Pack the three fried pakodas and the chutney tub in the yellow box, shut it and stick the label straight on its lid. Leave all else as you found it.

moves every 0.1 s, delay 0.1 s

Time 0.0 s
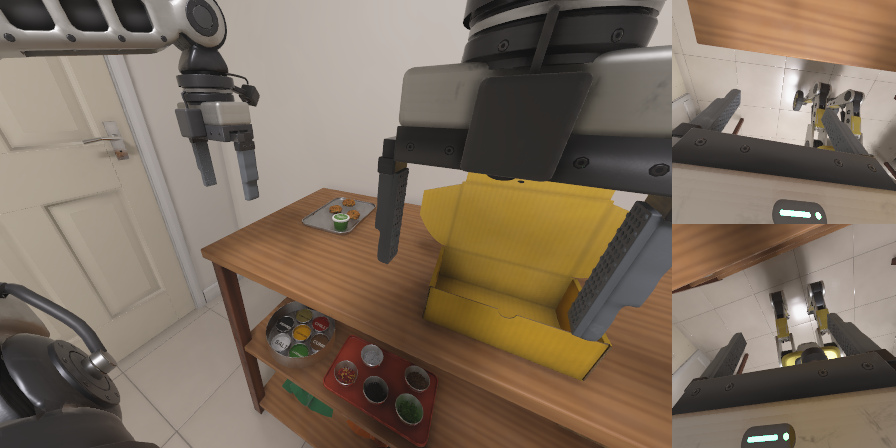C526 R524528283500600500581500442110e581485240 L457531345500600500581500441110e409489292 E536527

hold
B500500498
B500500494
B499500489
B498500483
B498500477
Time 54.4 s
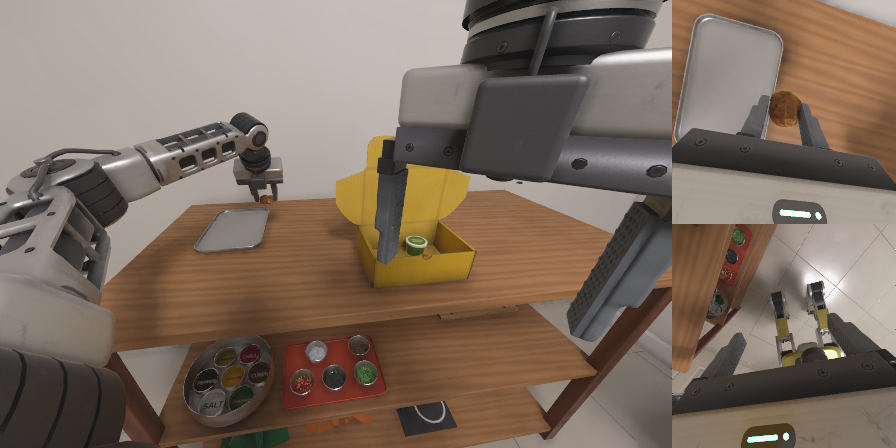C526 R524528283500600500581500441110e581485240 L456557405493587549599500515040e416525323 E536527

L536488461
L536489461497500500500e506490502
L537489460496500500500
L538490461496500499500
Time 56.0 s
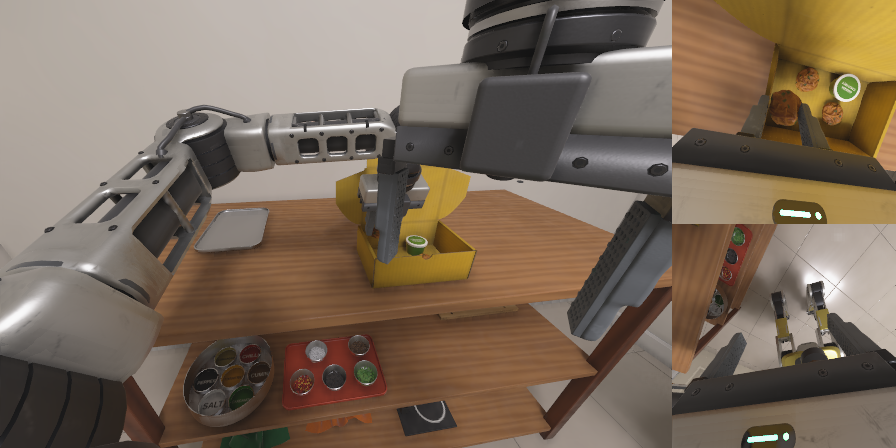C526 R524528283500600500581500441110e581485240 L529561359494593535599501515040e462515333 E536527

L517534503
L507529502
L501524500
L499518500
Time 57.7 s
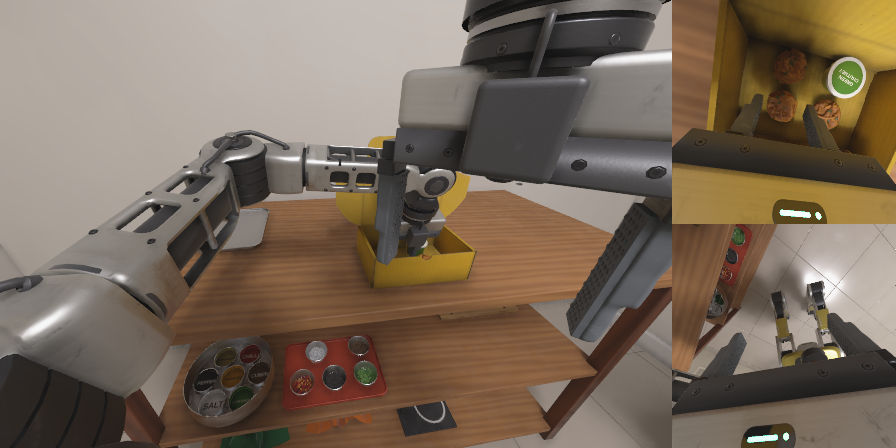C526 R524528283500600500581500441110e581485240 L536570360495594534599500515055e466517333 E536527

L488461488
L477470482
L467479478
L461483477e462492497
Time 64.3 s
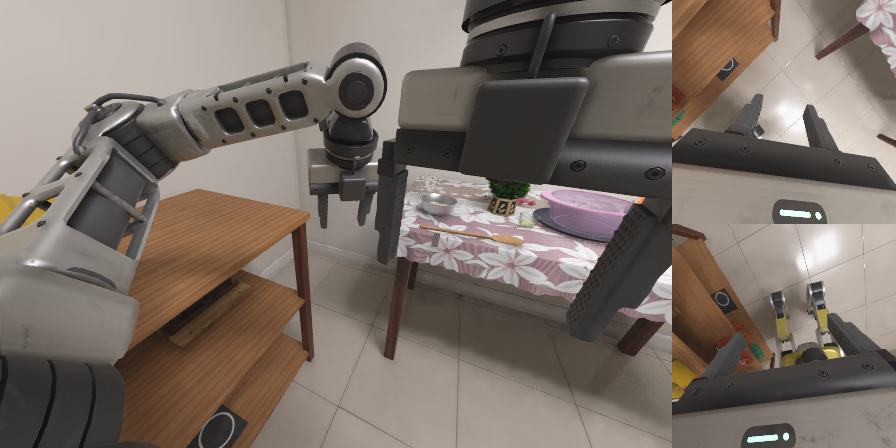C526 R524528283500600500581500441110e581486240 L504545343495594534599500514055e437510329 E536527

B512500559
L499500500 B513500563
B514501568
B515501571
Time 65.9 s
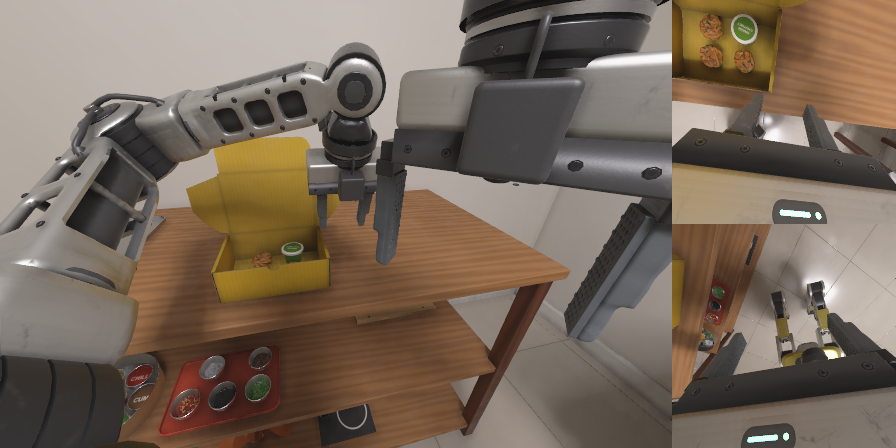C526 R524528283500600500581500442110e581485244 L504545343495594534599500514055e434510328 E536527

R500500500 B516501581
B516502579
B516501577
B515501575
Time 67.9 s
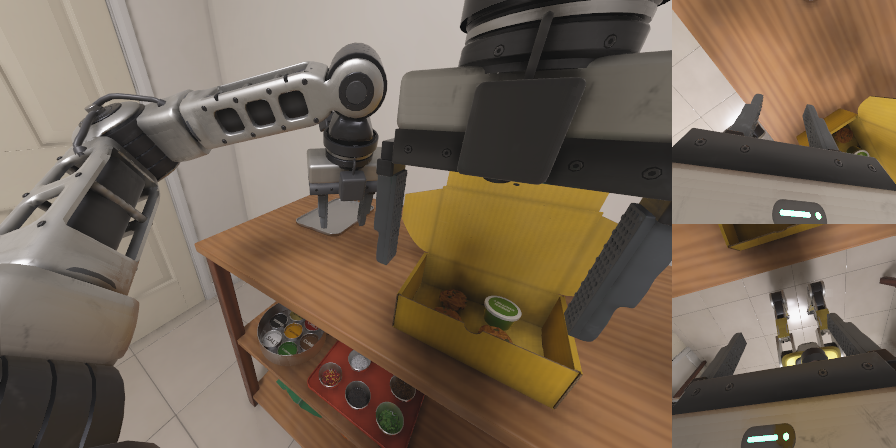C527 R524528283500600500581500441110e581486240 L504545343495594534599500514055e437510329 E536527

hold
hold
E493501
E471505
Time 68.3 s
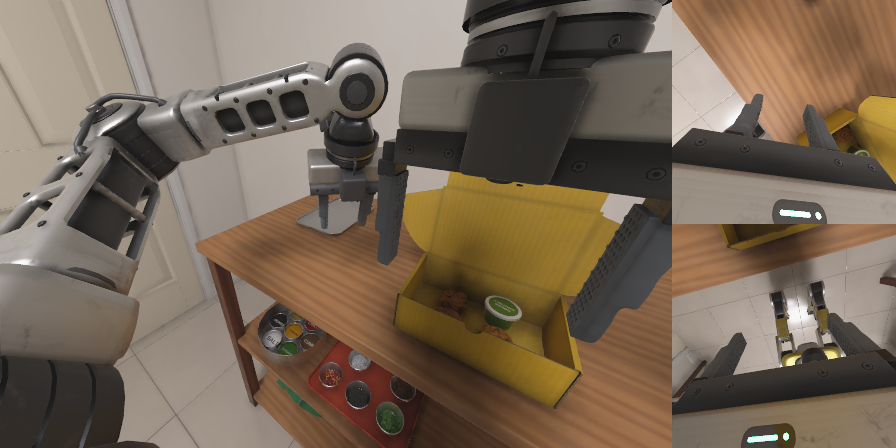C527 R524528283500600500581500442110e581486241 L504545343495594534599500515055e436510329 E535527

E439510
E407516
E386519
E383520
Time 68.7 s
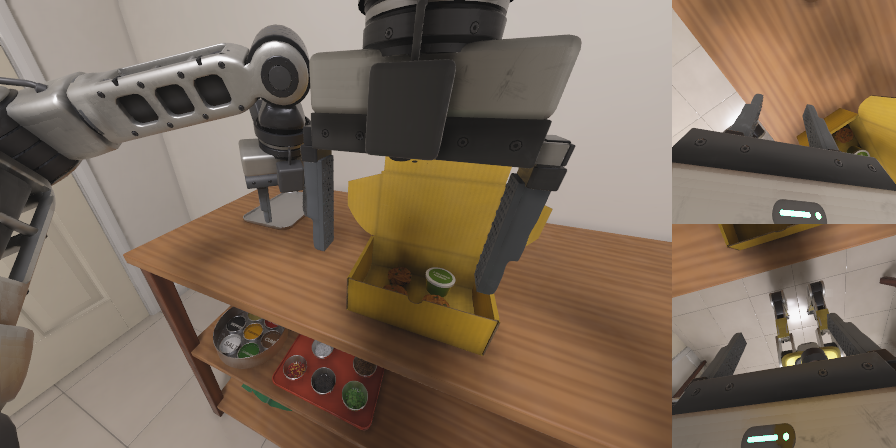C530 R505527288500600500596500472110e573484266 L466544338484594530589500546055e407509302 E516530

E399517
E432511
hold
hold
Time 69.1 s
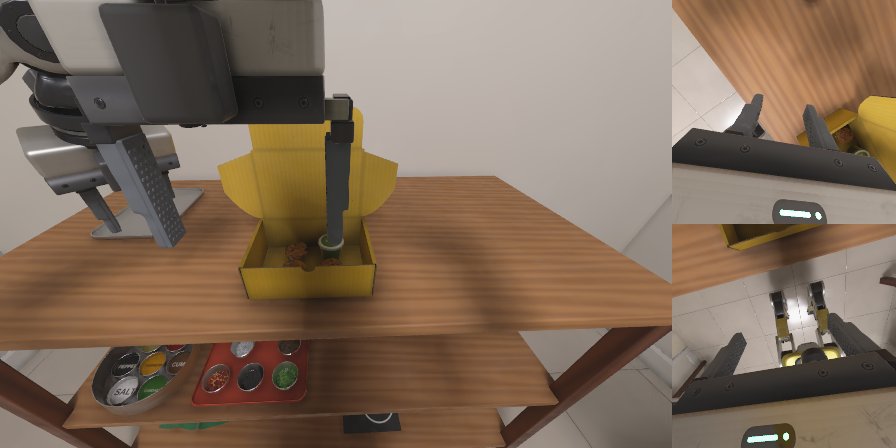C533 R484525286500600500600500507110e555483289 L430542319475594523567500574055e387508265 E496533

hold
hold
hold
hold
R503501505499503501497 L502498504500507500500
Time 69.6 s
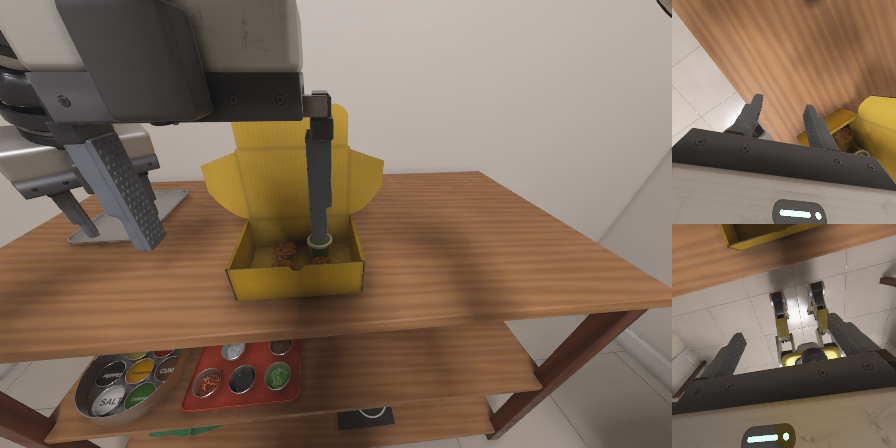C533 R483525286500600500600500508110e554483290 L429542318474594523566500575055e387508264 E495533

R506502511498507501492 L503497508499514500496
R510504517498510502500 L504496510499517501500
R511504520497512502495 L504495511499518501500
R512504521497512502500 L505495511499518500500
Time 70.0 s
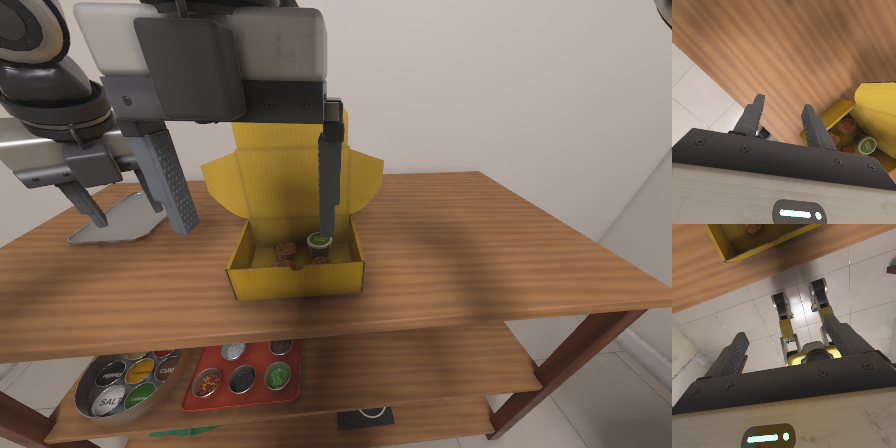C533 R487527292497600497600503494097e559485292 L431541322479594527582501558051e387508265 E495533

R512504521497513503495 L505495510498518500496
R512504521497513503500 L504495509498518501500
R512503521497512502495 L504495510499519501500
R511502520497512502500 L504495510499519500500
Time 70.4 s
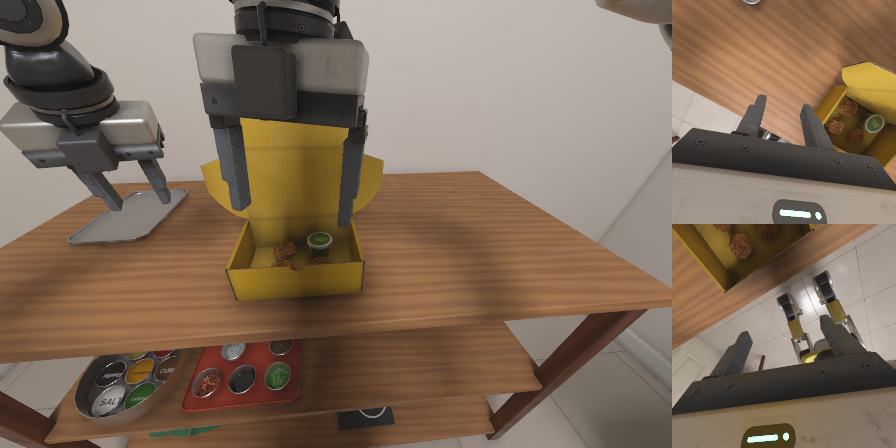C533 R492528301492599493597506476087e566489294 L433538326487595529594503533047e387509266 E495533

R512502520497513503495e514503500 L504494510499518500496
R513501521498513503500 L504494510499518501500
R513500521498513502495 L504494509499518501500e503497502
R512501520497512502500 L504494509499518500500
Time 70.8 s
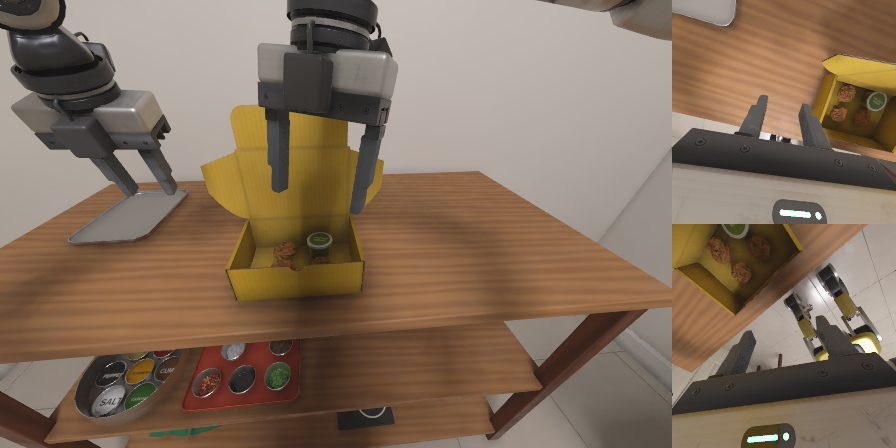C533 R497529310487599491590508457077e572491294 L434536330494595530600504506043e389508267 E495533

R513500520497512502495 L504493509499519500496
R513499521497512503500 L504494509499519500500
R513499521497513503494 L504494508499518501500
R513499520497513502500 L503493508499518501500
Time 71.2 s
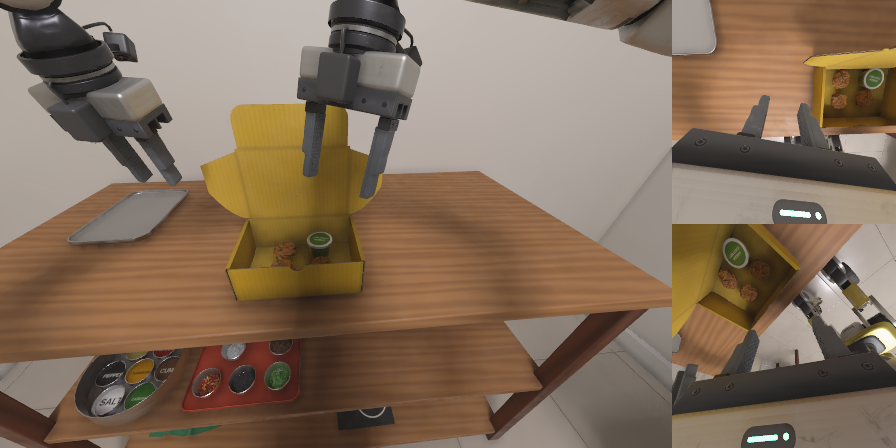C533 R502529318482598489582509443066e575493295 L436533334502596529598504481039e390508269 E495533

R513498520497512502495 L503493508499518501496
R513497520497512502500 L504494508498518500500
R514497520497513503493 L504494509498519500500
R514496519498513503500 L503493508499519501500
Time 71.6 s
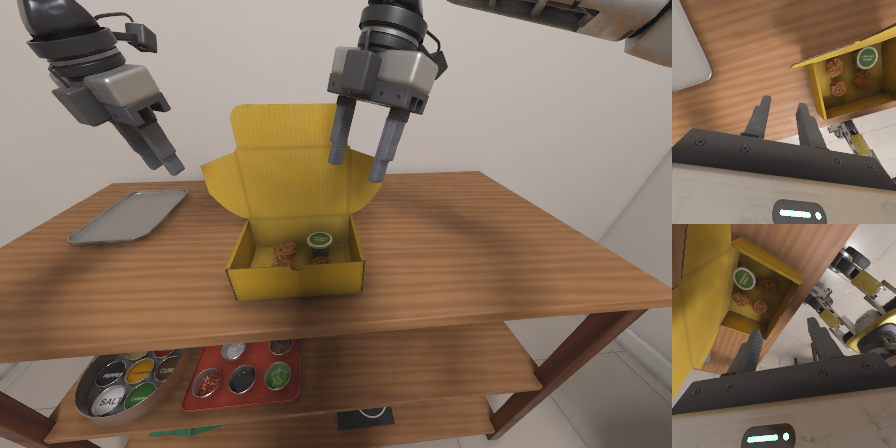C533 R509527328475596489567508426054e579495295 L438530338509596525588504452035e393508273 E495533

R513496519498512502493 L504493508499518501495e508495506
R514495520497512502500 L504494508499518500500
R514495520497512503492 L504494508499518500500
R514495519497513503500 L504495508499518501500
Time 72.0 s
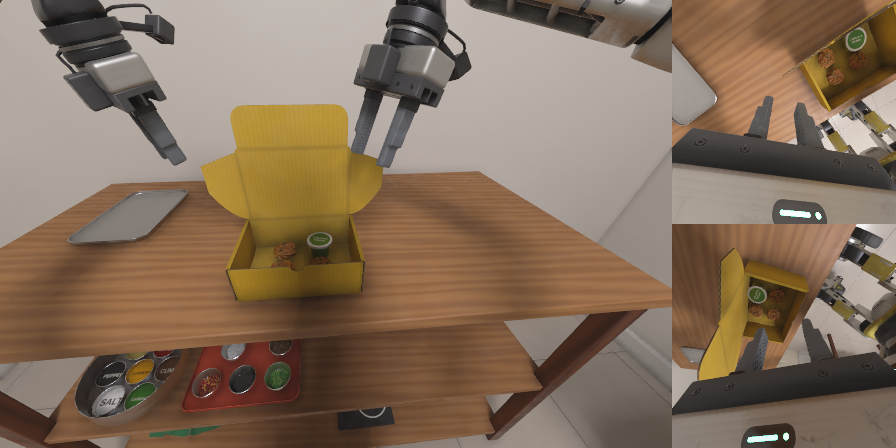C533 R515525337469595490552507415039e581497295 L439527341515597520571503430030e397507276 E495533

R514495519497513502491 L505494508499518501496
R514495520497513502500 L506495508499519500500
R514496520497512502496e498499500 L506496508499519500500
R514498520497512502500 L506497508499518501500
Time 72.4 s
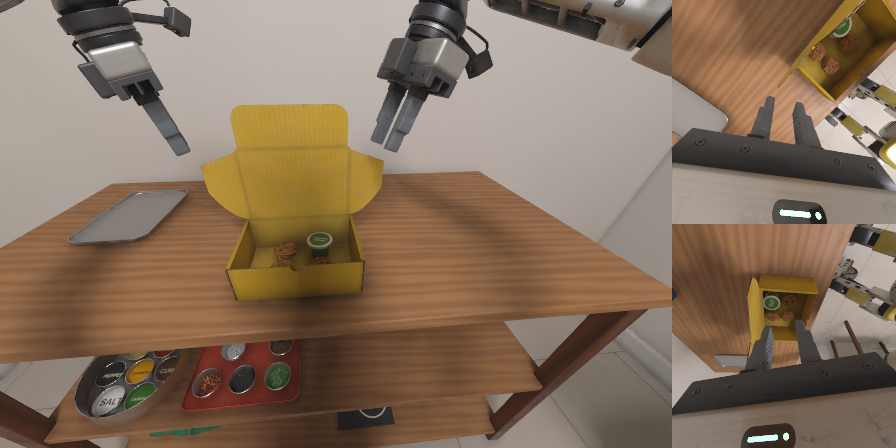C533 R520524344465593491536505407026e581497296 L441525344519597514552502414026e401507280 E495533

R513500520498512502500 L507498507499518501500
R511505520498513503500 L507500507499518501500
R509510519497512503500 L507501507499518500500
R507511515497510502500 L507502506499517500500
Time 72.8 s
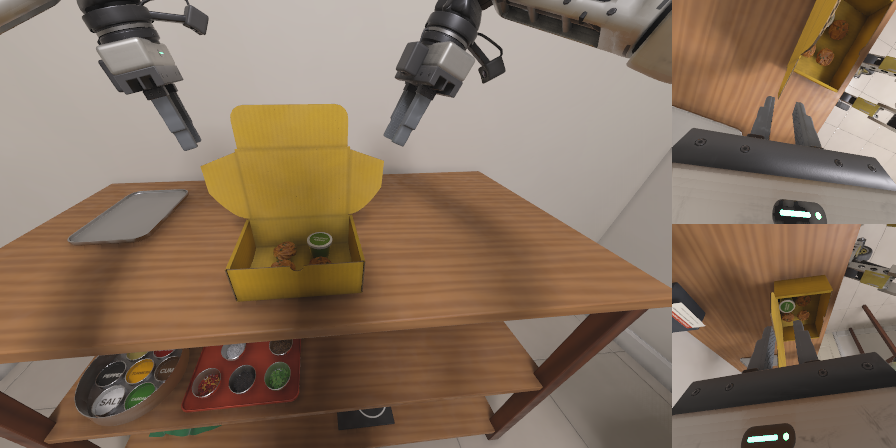C533 R526525354459591495516501401026e581499297 L445525348521598506523501403026e410506286 E495533

R504510511498508501500 L507502505499515501500
R501506505 L504501503500509501500
R500502502 L502500501500503500500
hold
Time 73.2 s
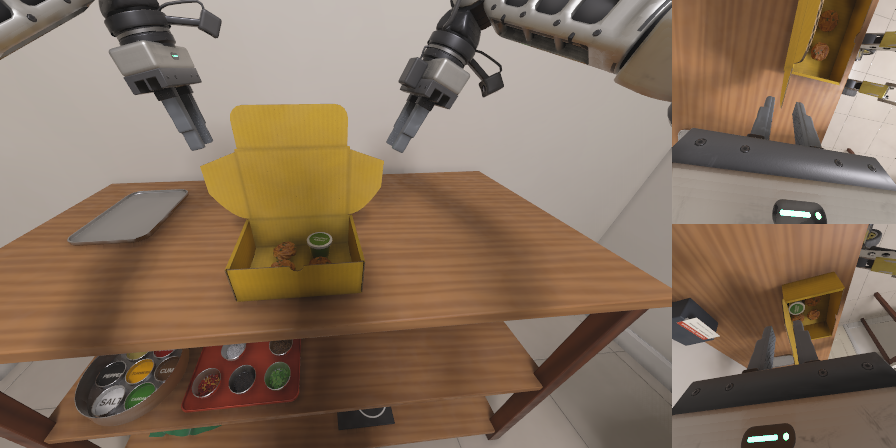C533 R527528357458591496509500400026e581501298 L446525349521598502509500400026e414506288 E495533

L500500500
R500501500 L500502500
R496508499 L501509500
R492515499 L502517500e491506498
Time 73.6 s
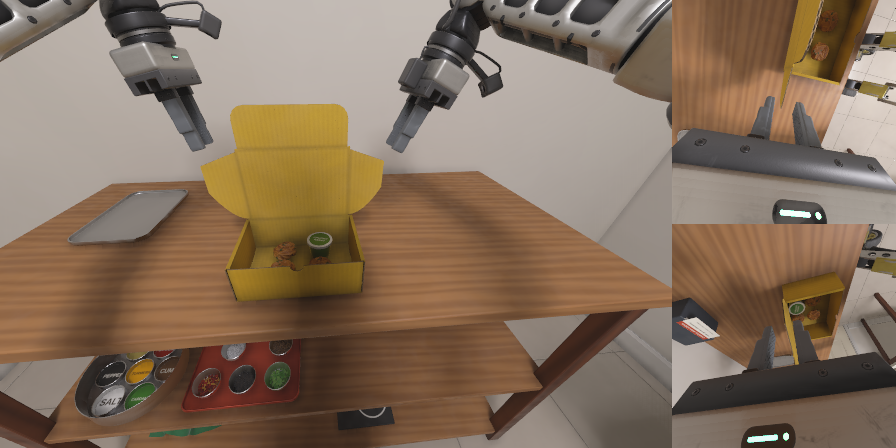C533 R526529356458591496509500400026e581501298 L447527349521598502509500400026e413507288 E495533

R490520500 L503522501
R490521499 L504523501
R491520499 L504521501
R492517499500500500488 L504517500500500500488
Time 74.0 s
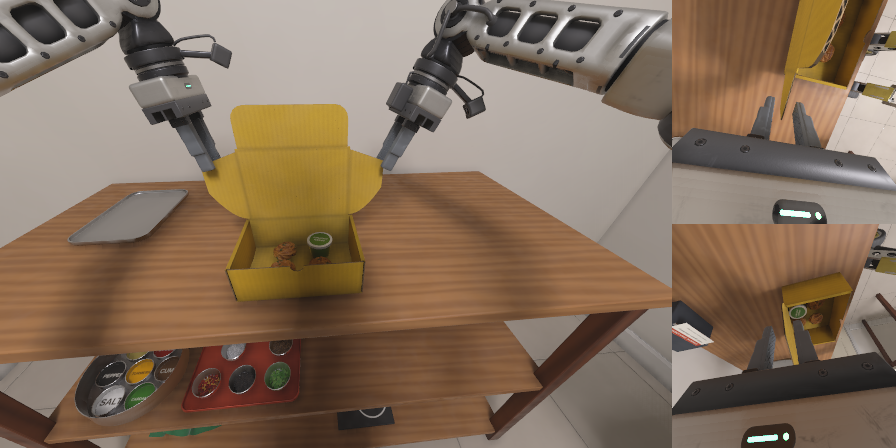C533 R522538356458591496509500400026e583504299 L448537350521598502509500400026e410511288 E495533

R495510500 L502510500
hold
hold
R500500500501500500486 L500499500500500500486
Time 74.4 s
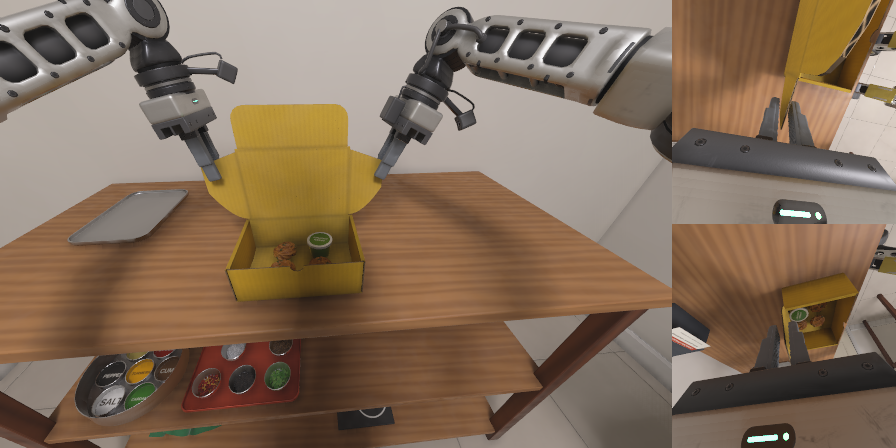C533 R521541356458591496509500400014e583505299 L449539350521598502509500400014e409512288 E495533

hold
R500500500500501500500 L501500499
R500500498500504500500 L501500498500496500500
R500500496500507500500 L501500498500492500500
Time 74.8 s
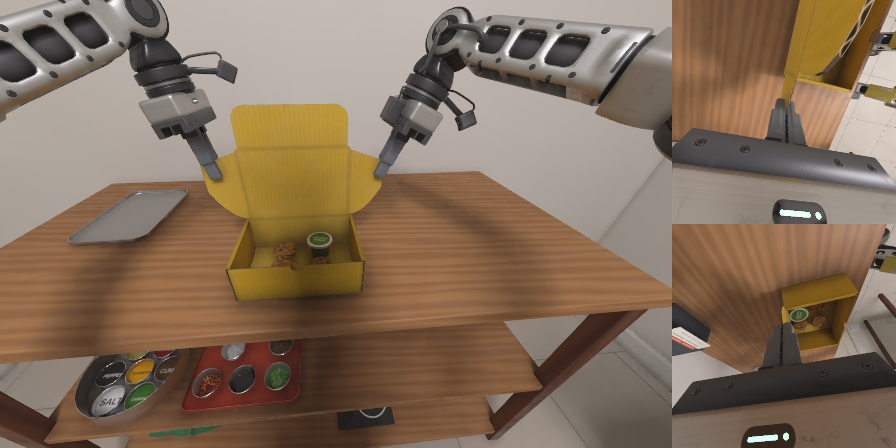C533 R521541356458591497507500400001e584505299 L449539349521598502512500401001e409513287 E495533

R500500495500510500500 L501500497500490500500
R499500495500511500500e510493491 L501500496500489500500
R499500494500513501500 L501500495500487500500
R499500493500515500500 L502500495500485500500
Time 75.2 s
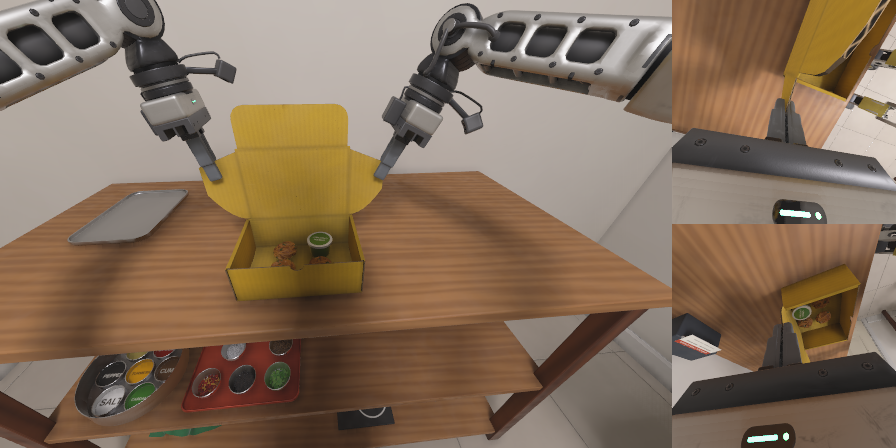C533 R521540354458591503493500400001e587504297 L449539348520598506526500403001e406513286 E495533

R498500492500518500500 L503500495500482500500e493497494
R497500491500521500500 L503500494500479500500e493495493
R496500489500523500500 L504500492500477500500e492495492
R495500488501525501500 L505500491501475500500
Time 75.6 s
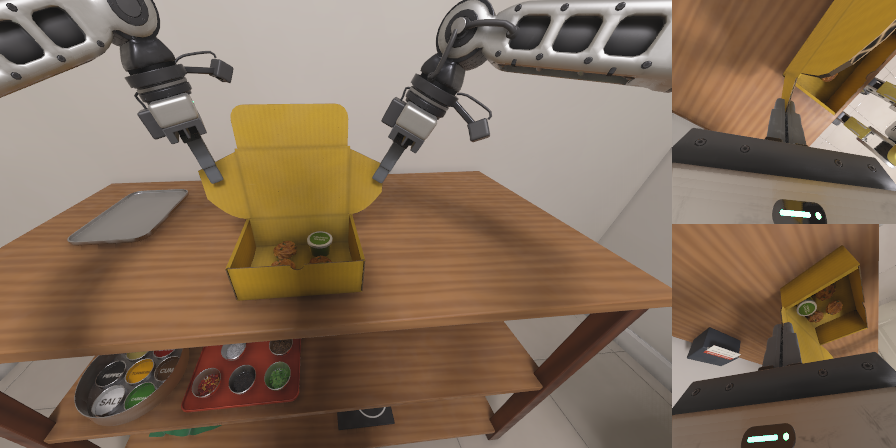C533 R520540350461591516464501407001e592500292 L450539345518598512552501414001e403512284 E495533

R494501487503527501500 L507501490503473500500
R492501486505529501500 L508501490505471499500
R490502486505530502500e492474483 L509502489506469499500
R489503486506531503500 L510502489506468498500
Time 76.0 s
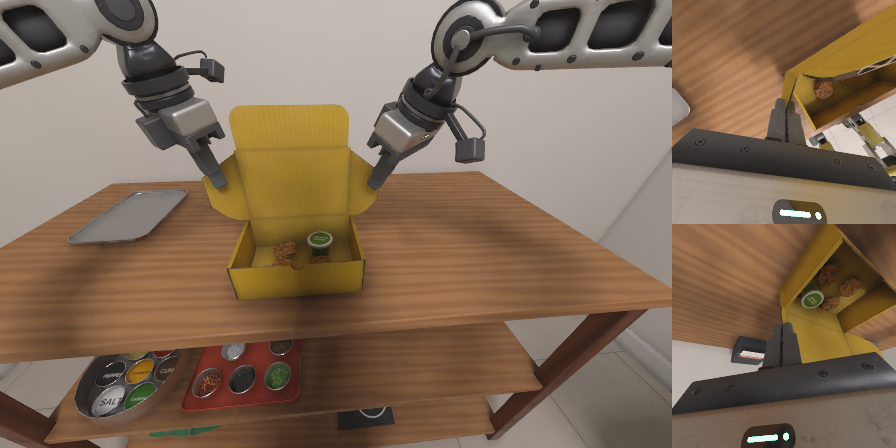C533 R516541344471588538426504433001e593490283 L454539340510596525585505448001e399510279 E495533

R489505486508531504500 L511504490508469497500
R489506486509530505500e476475490 L510505489510471496500e497493494
R489508488511527506500e475482496 L509506489512473496500e497493494
R490509489512524507500e475489502 L509507490513476495500e498495496
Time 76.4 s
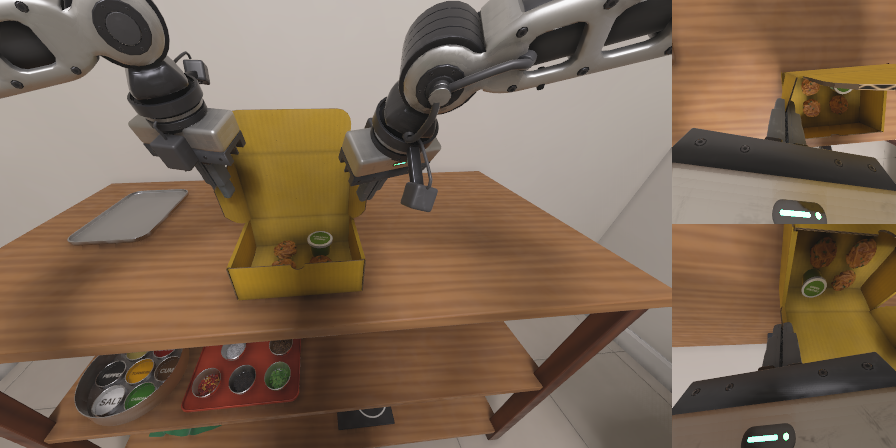C533 R512544338486579560404504472001e583479279 L458542336500591542599504490001e397507277 E495533

R492509490512520507500e477495506 L508508491513480495500
R493509492512516507500e477496505 L506508492513484495500
R496509494511510505500 L504508493512491497500
R499508495510504502500 L502507493511497499500
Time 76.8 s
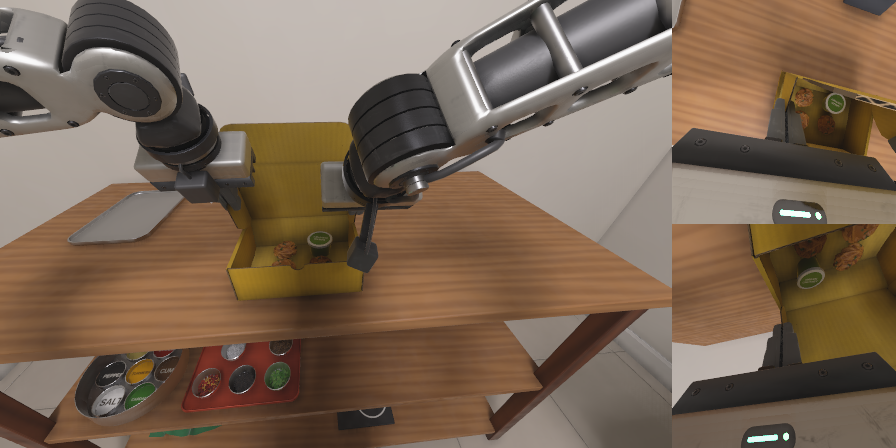C533 R509547334494567574400498494001e575477280 L461545333494582557599498513001e397507276 E495533

R501507496509501501500 L501506494509499500500
R501507496508501501500 L500506496508500501500
R501506497507501501500 L500505497507500501500
R501505498506500500500 L500505497506500500500
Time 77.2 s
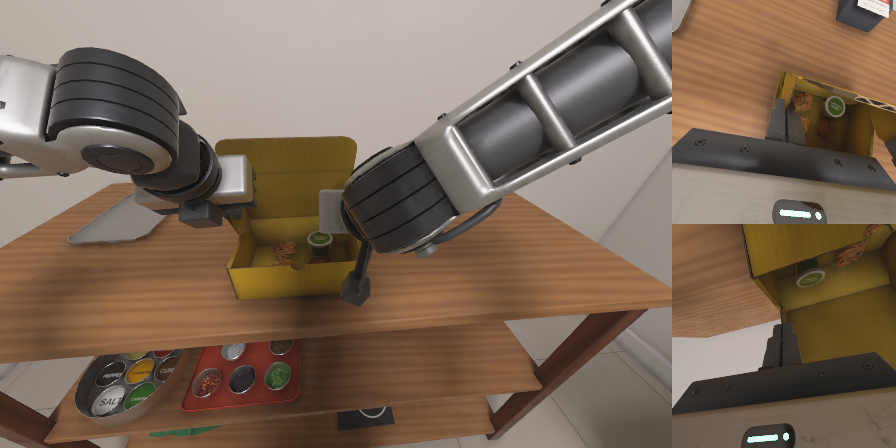C533 R509550332495555583400497495001e569477282 L461547330493572568599498513001e395508275 E495533

R501504498505500500500 L500504497505500500500
R500503498504500501500 L500503497504500500500
hold
hold
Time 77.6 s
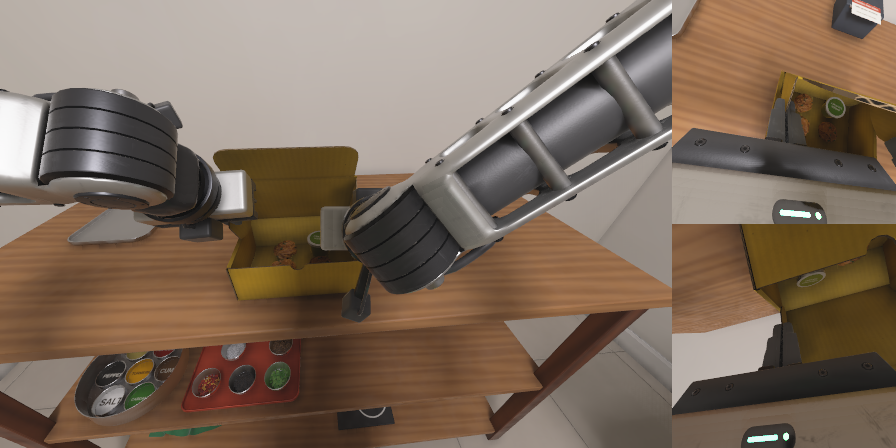C533 R509552332494550586400497495001e567477283 L461548329492568573599497513001e395509275 E495533

hold
R500500500 L500501500500500499513
hold
hold
L500500500
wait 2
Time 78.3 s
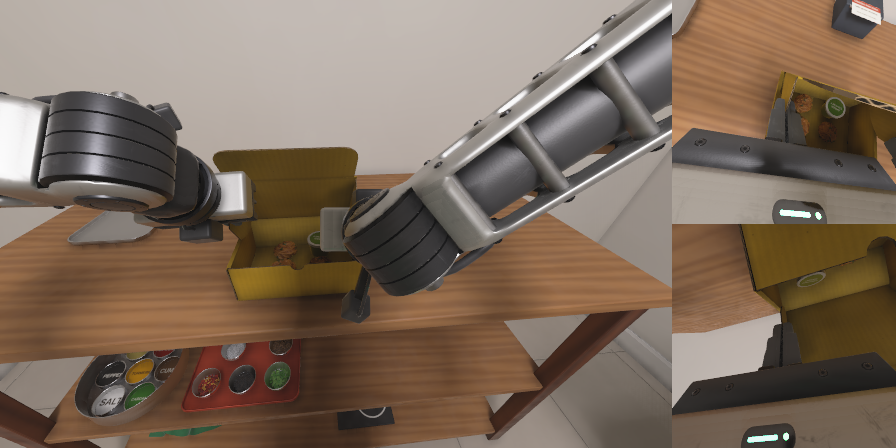C533 R509552332494550586400497495001e567477283 L461549329493568573599497513009e395509275 E495533

hold
hold
L500496496
L501489489
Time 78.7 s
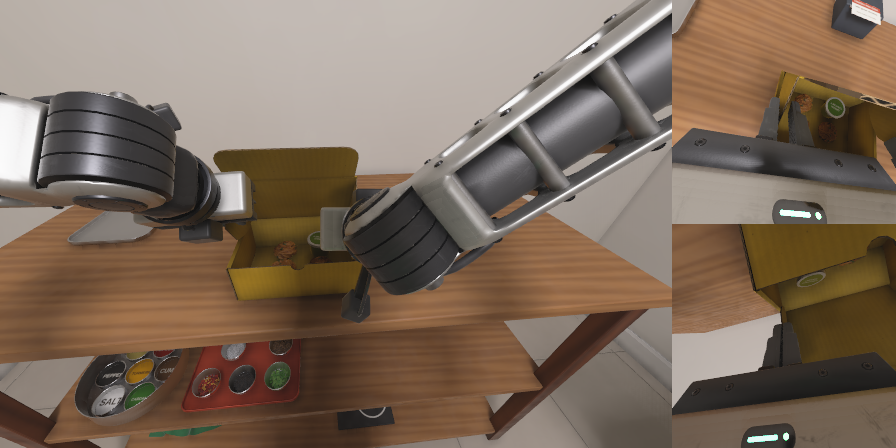C533 R509552332494550586400497495001e567477283 L461548328493568573599496513014e394509274 E495533

L500484482500501502500
L496482479499504504500
L498482479497508505500e493488485
L506484481496512507500
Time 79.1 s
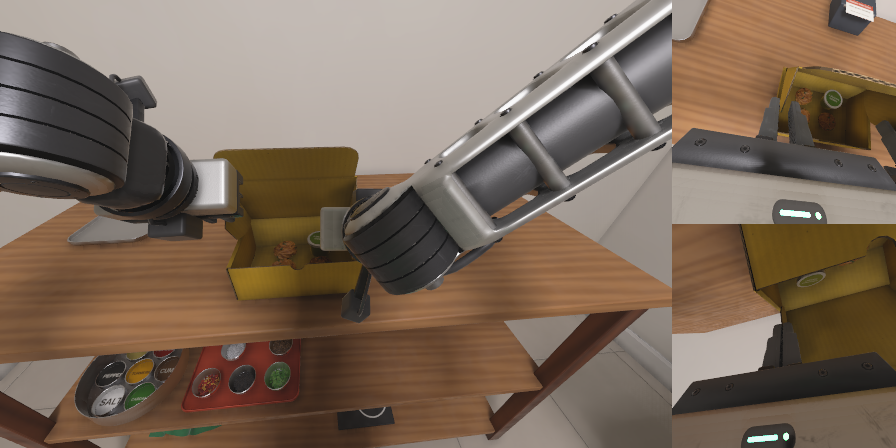C533 R509552332494550586400497495001e567478283 L460542321493569572600500509014e393506272 E495533

L515486484496514509500
L519487487495515510500
L520485489495515510505
L520484491496514510500
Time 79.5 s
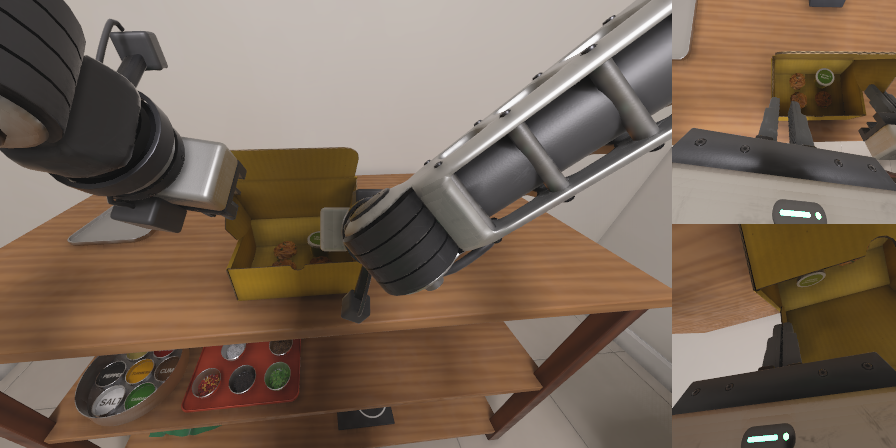C533 R509552332494550586400497495001e567478283 L468535314499574568598515484014e396499270 E495533

L520482493496514509514
L519481496495515509500
L517480499495515509510
L516479503496514509500
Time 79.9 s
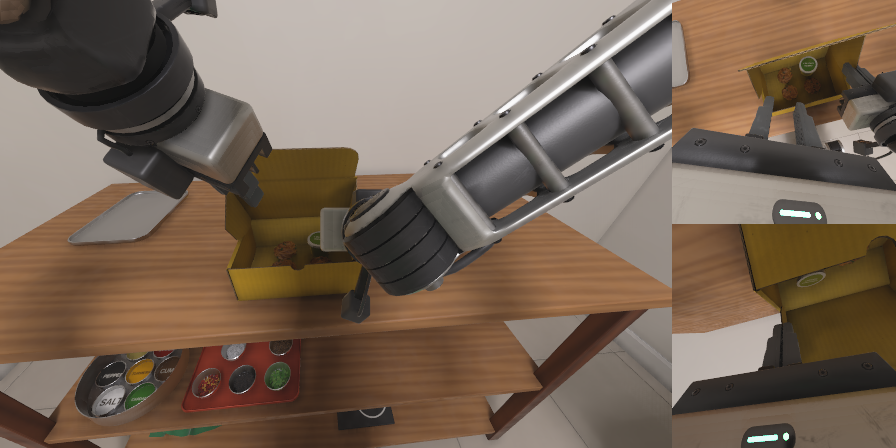C533 R509552332494550586400497495001e567478283 L476527312503578562589526462038e403494273 E495533

L514479507496514510508
L512480511495515510500e516491505
L512481514495515509508
L511483517496515509500
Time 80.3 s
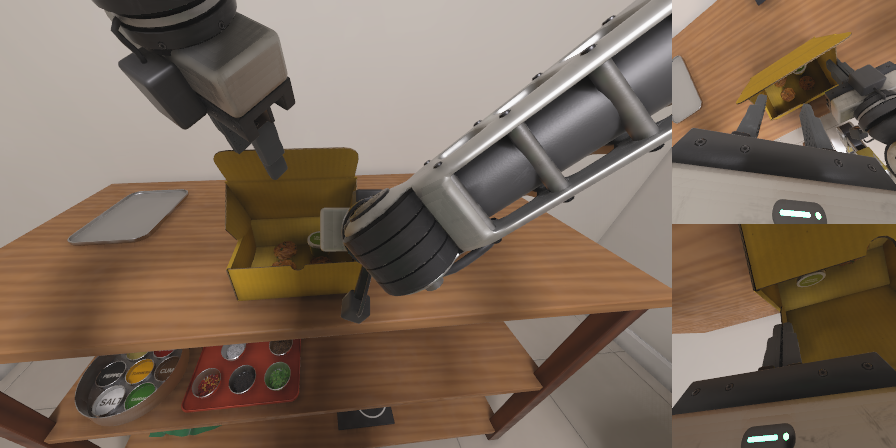C533 R509552332494550586400497495001e567478283 L482518316504583555574535442054e410490276 E495533

L510486520496515510507
L510487521496514510500
L510489522496514509507
L510491523496515509500
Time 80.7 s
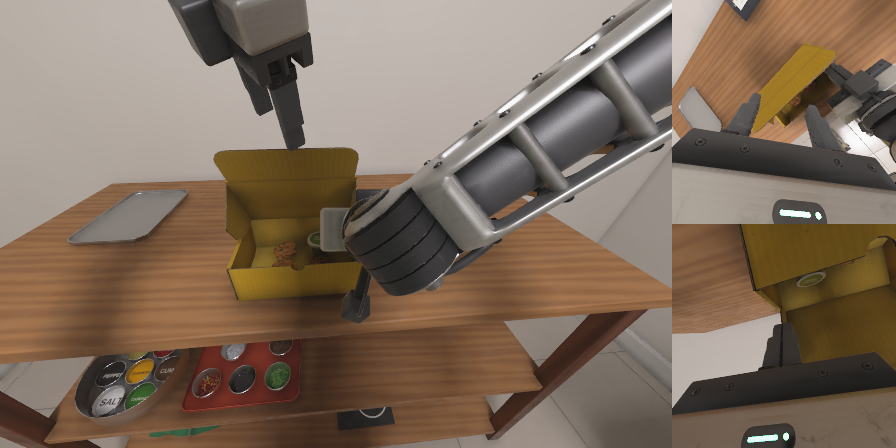C533 R509552332494550586400497495001e567478283 L486512325503587549554539426068e419489280 E495533

L510494524496515510500
L511496525496515510500
L511499524496514510500
L511504524496514509500
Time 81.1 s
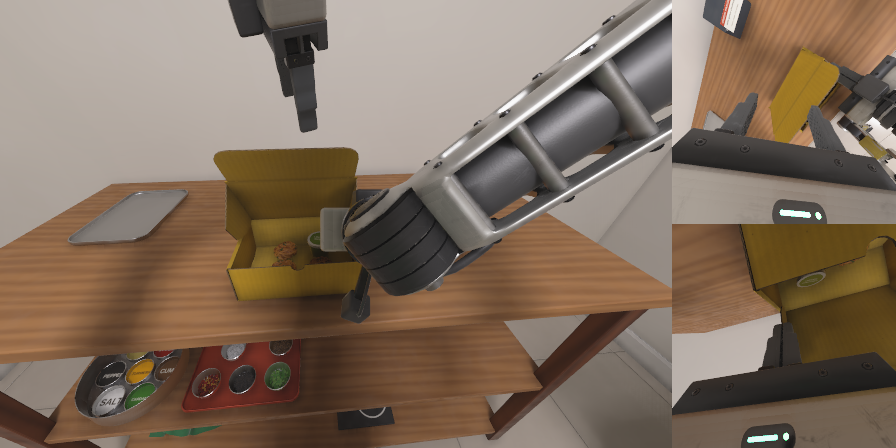C533 R509552332494550586400497495001e567478283 L491510336500591542530540413068e431490285 E495533

L510509520497514509503
L507514513497513508500
L505515503498509506500
L503514493e496501500
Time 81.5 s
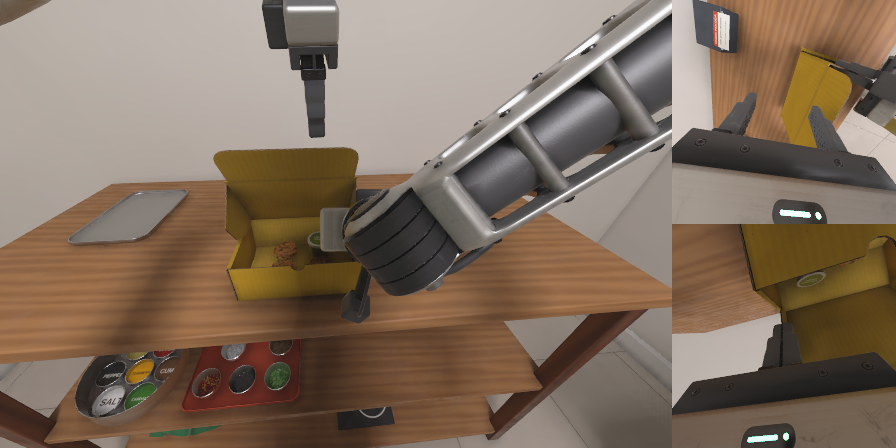C533 R509552332494550586400497495001e567478283 L494515341497593537510537408071e438492288 E495533

L502511486
L501510483
L501513484
L501515486
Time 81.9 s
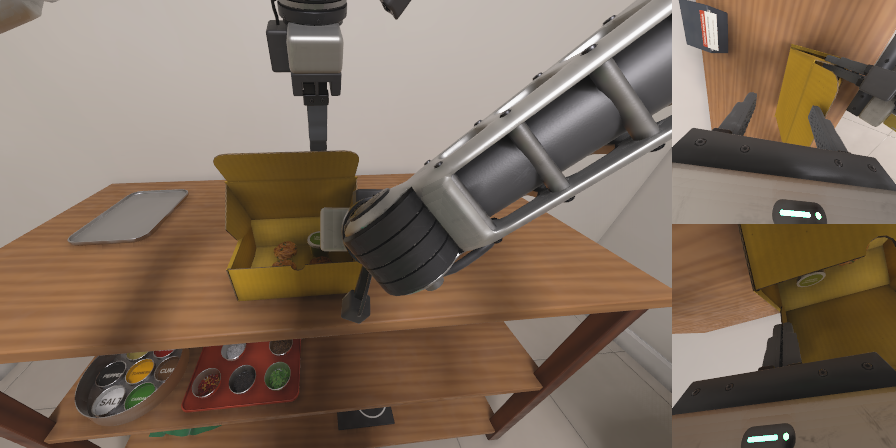C533 R509552332494550586400497495001e567478283 L495520335497592538509538408071e434493287 E495533

L501517489
L501519492
L500520496
L500521499
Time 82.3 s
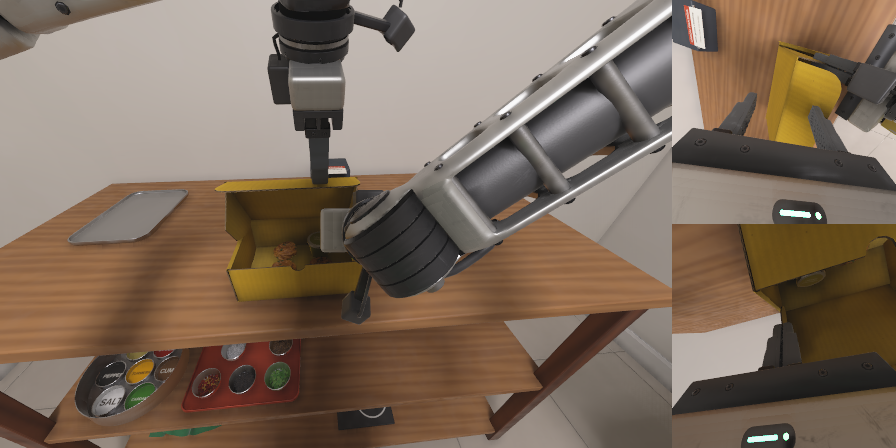C533 R509552332494550586400497495001e567478283 L495527332497592538509538408071e431495288 E495533

L500520499
L500519498
L500510497500501500492e497501500
L499496498
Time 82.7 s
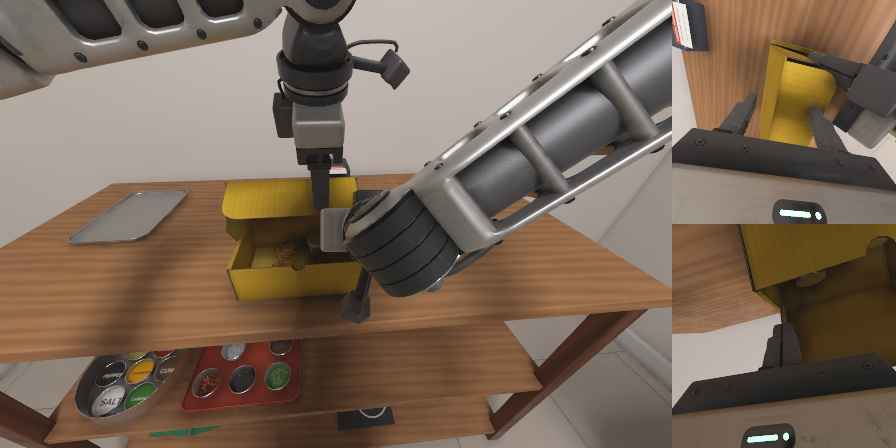C533 R509552332494550586400497495001e567478283 L495535331497593537508537408063e429498290 E495533

L495487497500500500493
L489487495
L485490494500500500493
L484492494
